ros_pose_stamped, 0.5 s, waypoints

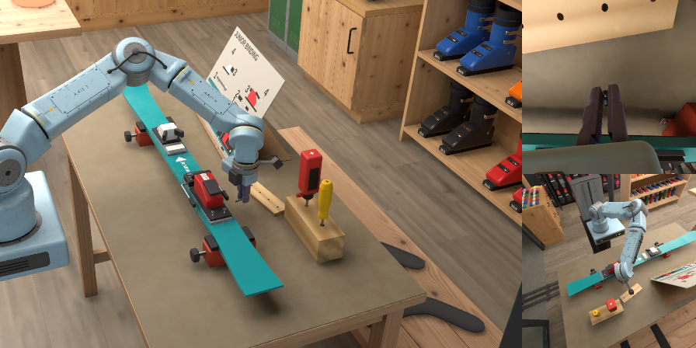R 648 -61 43, 0 0 -100, 26 -97 0, 8. Base. Camera 39 -1388 1069, 37 75 -55, 91 -41 5
pose: {position: {x: 0.6476, y: -0.0607, z: 0.0432}, orientation: {x: -0.992, y: -0.130, z: -0.002, w: 0.002}}
gripper: {position: 0.0077}
base: {forward: 0.0000, left: 0.0000, turn_left: 0.000}

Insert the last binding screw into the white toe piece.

pose: {position: {x: 0.6345, y: -0.0616, z: 0.1637}, orientation: {x: -0.992, y: -0.130, z: -0.002, w: 0.002}}
gripper: {position: 0.0001}
base: {forward: 0.0000, left: -0.0002, turn_left: 0.000}
